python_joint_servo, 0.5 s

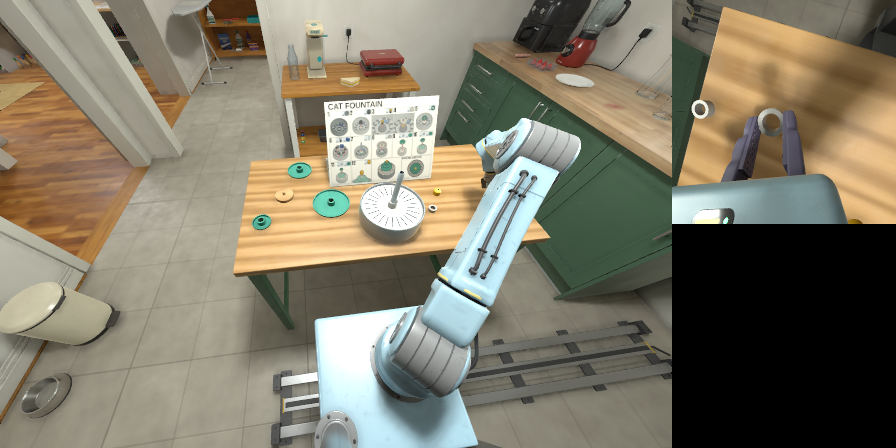R joints 43 53 9 73 -67 89 -75, 465 -446 921, -49 -29 -82, -51 86 -1, 26. Torso joints 511. Base. Camera 14 176 1491, 60 -7 -80, -12 -99 0
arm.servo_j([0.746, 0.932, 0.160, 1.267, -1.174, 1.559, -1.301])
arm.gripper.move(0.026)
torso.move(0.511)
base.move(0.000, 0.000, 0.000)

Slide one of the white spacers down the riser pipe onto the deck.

arm.servo_j([0.611, 0.703, 0.215, 1.527, -1.134, 1.648, -1.169])
arm.gripper.move(0.016)
